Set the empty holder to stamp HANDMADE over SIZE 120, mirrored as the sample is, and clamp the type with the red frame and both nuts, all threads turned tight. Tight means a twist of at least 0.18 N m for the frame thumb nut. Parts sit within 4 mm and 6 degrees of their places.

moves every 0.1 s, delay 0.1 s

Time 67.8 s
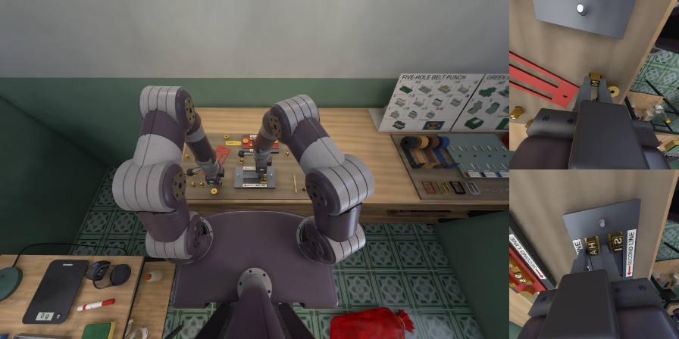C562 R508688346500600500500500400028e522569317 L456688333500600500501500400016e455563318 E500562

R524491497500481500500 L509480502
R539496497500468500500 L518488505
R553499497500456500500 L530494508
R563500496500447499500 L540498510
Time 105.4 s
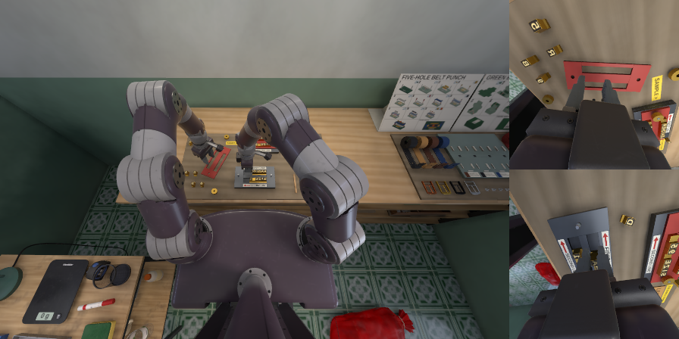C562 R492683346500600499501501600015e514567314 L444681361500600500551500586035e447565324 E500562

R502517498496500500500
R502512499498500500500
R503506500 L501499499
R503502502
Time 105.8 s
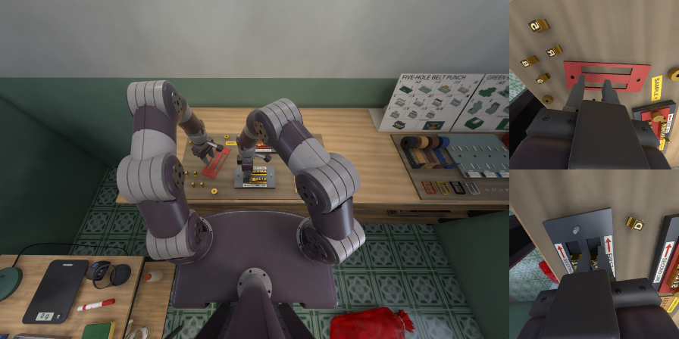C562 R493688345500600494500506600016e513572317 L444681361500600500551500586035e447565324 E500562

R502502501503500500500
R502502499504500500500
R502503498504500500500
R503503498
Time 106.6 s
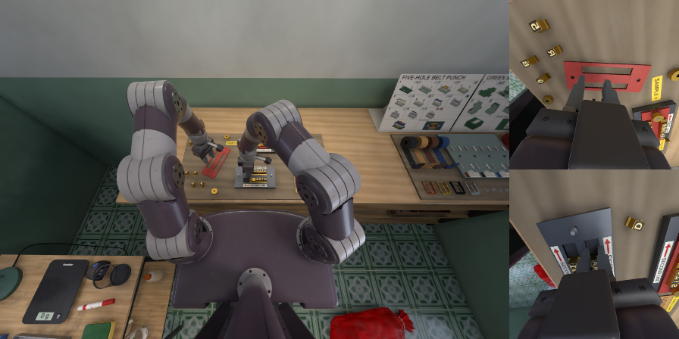C562 R493690346500600500501500600015e513573316 L444681361500600500551500586035e448565324 E500562

hold
hold
hold
R500497499 L501499499
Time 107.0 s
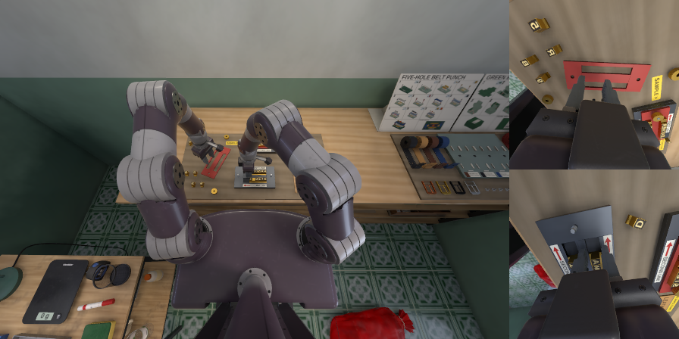C562 R494690346500600500501500600028e513573316 L444681361500600500551500586035e447565324 E500562

R500489499 L504499500
R502481500500501500506 L509499500
R507481507500504500500 L517499501
R515486516500510500500 L524500502
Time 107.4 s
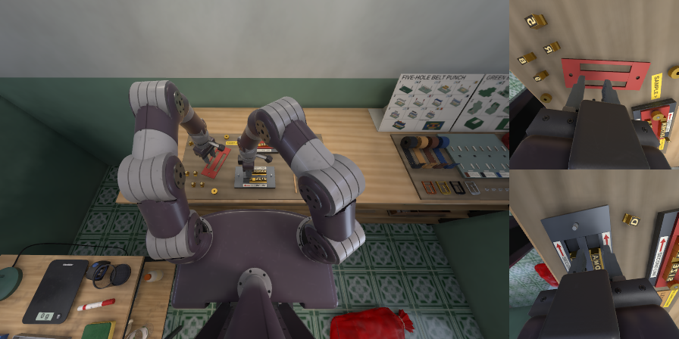C562 R494685346500600500502500600034e514570315 L447681361500600500551500586035e449565324 E500562

R528493532501520500500 L530500504
R540498546502529501500 L534500505500500499500
R549499556502536501500 L537500505
R554499562502539501500 L537500505
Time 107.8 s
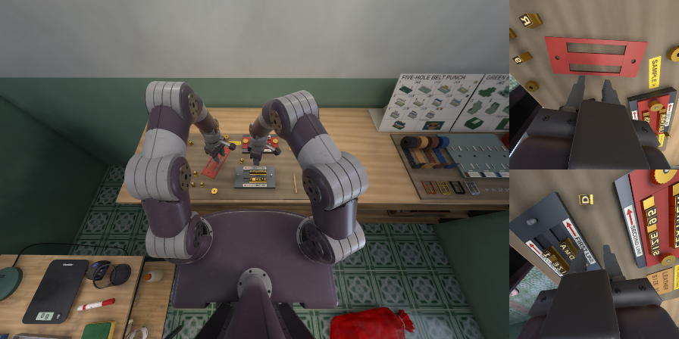C562 R509683365499600502541499591034e525571323 L461682363500600500550500586035e458566326 E500562

R556499564502541501500 L537500504
R556500563503541502500 L536500504
R552500560503538502500 L532500503
R546499553502534502500 L526500503
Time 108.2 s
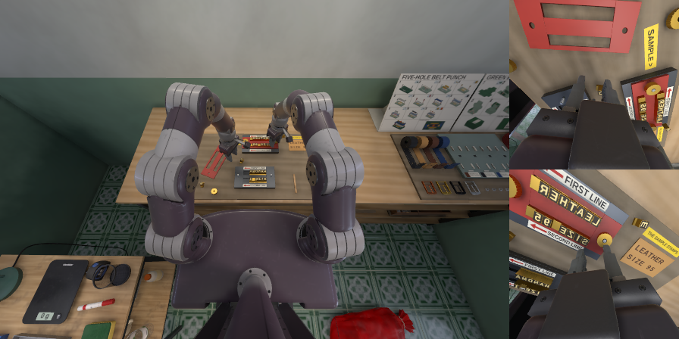C562 R529683388498600504580499560034e536578332 L474682365500600500550500586035e465568326 E500562

R534499539502525501500 L518501502
R521499524502515500500 L511501501
R509500511502507500500 L505502499
R502501503501503500500 L501502499
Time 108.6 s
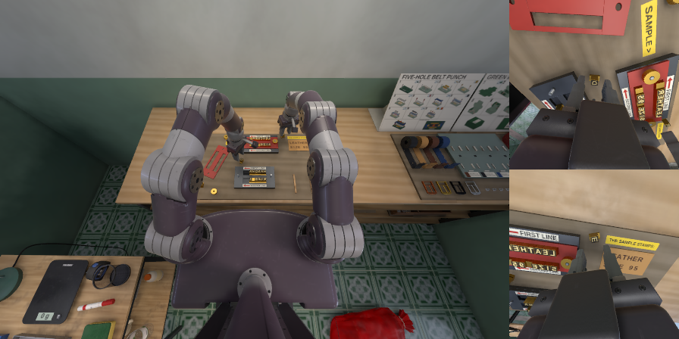C562 R542683403498600506595500532034e544590338 L481683366500600500551500586035e470570326 E500562

hold
hold
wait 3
R499499498 L499499499
R498499498
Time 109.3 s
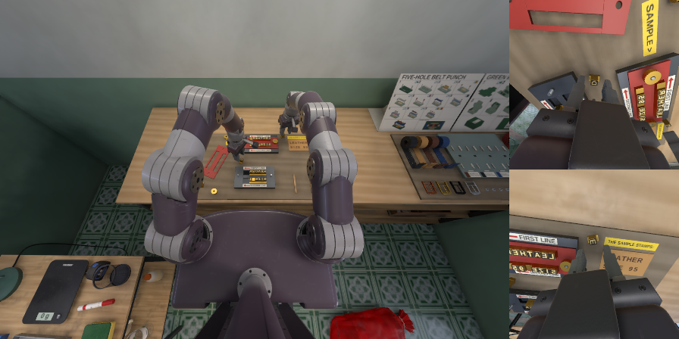C562 R542684403498600507595500530034e545591339 L481684366500600500550500586035e470570326 E500562

hold
L499499499
hold
hold
L500507500500495500500
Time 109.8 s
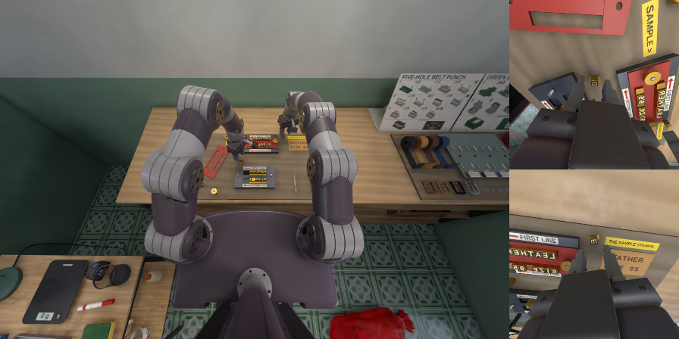C562 R542684403498600506595500530034e545591339 L481684366500600500550500586035e470570326 E500562

L500514500500491500500
L500517500500492500500
L500516500500496500500
L500512499
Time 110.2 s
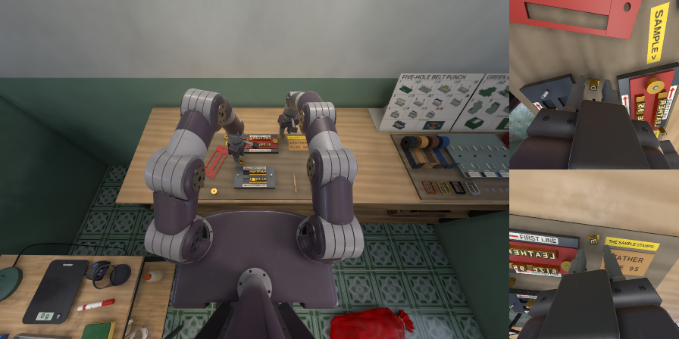C562 R542684403498600507595500530034e545591339 L481689366500600500542500591035e470576329 E500562

L500506498
L500502499
hold
hold
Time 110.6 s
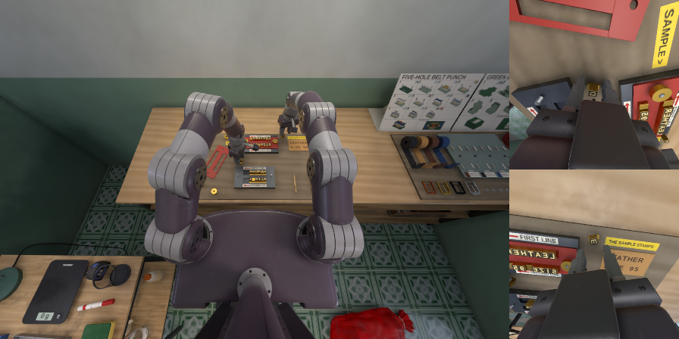C562 R542684403498600507595500530034e545591339 L481692366500600500542500591035e471577329 E500562

hold
L500499499500500500475
hold
hold
